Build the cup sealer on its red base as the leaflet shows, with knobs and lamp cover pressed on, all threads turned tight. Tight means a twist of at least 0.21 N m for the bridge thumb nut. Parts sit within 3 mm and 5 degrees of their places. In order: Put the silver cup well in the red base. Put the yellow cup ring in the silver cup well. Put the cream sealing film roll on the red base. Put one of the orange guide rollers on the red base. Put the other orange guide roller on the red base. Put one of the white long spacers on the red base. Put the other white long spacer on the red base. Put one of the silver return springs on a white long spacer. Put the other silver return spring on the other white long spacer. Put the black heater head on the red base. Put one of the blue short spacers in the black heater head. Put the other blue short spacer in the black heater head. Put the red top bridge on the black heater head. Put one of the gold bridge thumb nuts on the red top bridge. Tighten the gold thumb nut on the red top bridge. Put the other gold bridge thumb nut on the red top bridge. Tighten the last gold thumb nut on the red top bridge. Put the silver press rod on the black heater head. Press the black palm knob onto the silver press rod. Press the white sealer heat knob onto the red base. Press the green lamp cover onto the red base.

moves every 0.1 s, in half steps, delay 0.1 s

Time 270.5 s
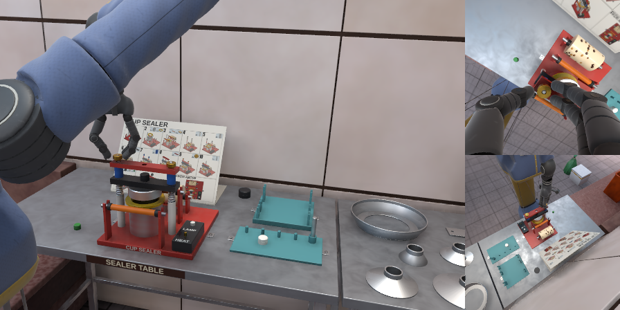C519 R417597539499600501592500539030t500473677i515525678m485526678e500465483

R498496497499410498500
R499498498500436500500e498494497
R499498498500474500500
hold
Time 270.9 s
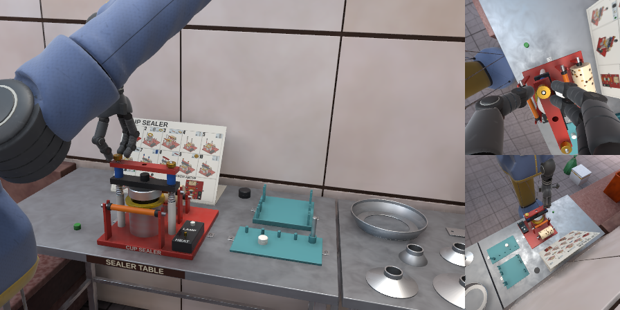C519 R417597539500600501558499582030t500473677i515525678m485526678e498461482

hold
R497502499t500502500i500499500m500498500
R499506498500502500500t500505500i500496500m500494500
R499506498t500505500
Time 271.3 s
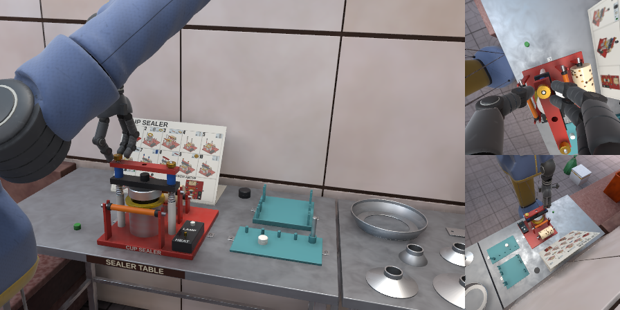C519 R417598539500600501558499582028t500474677i515525678m485525678e497461482

Rt500505500i500496500m500494500
Rt500505500i500496500m500494500
R496496498500506500500t500500499i500496500m500494500
R497498499500540500500t500499499i500496500m500499499
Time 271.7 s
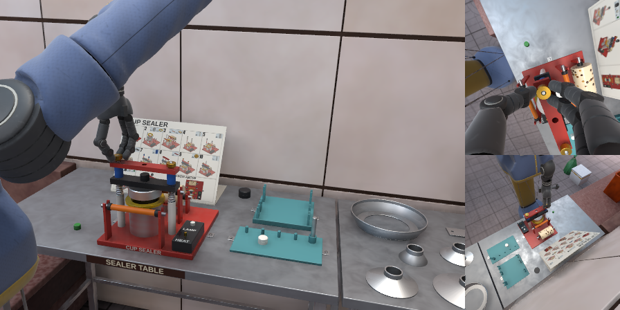C519 R417598539500600501559500581019t500478677i515520678m485519679e498462483

R496498500500574500500t500502499i500499500m500497499
R496498500500590500500t500508498i500498499m500494498e509516504
R496498500500592500500t500513496i500494497m500490496
R497496499500592500500t500515495i500491496m500488495e511516503
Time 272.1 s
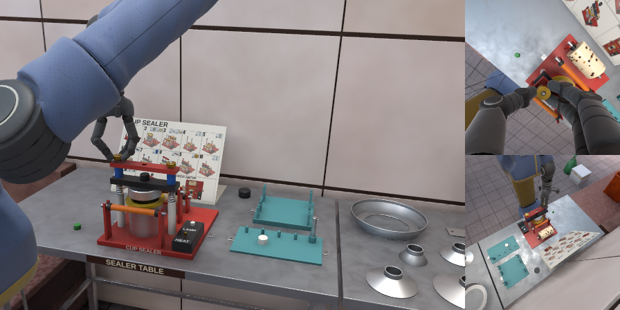C519 R417598539500600500593500538016t500479676i515518678m485518678e499464484

R497498499500592500500m500487495
R497498499502594499500m500488496e510516505
R498496501502594499500
R497496499500592500500e510516505
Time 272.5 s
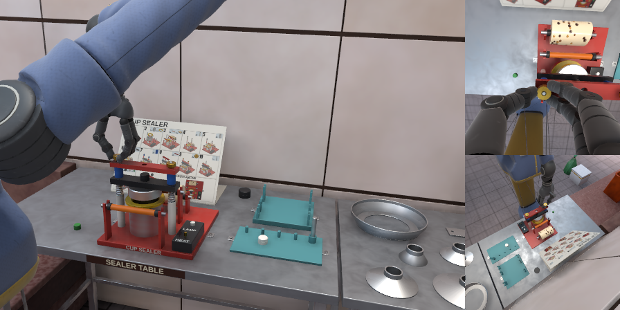C519 R417599540500600501595501468014t500481676i515517677m485518678e501467484

R499496498500592500500
R499498498500592500500e511516503
R499498498500592500500
R499496498500594500500e511514503
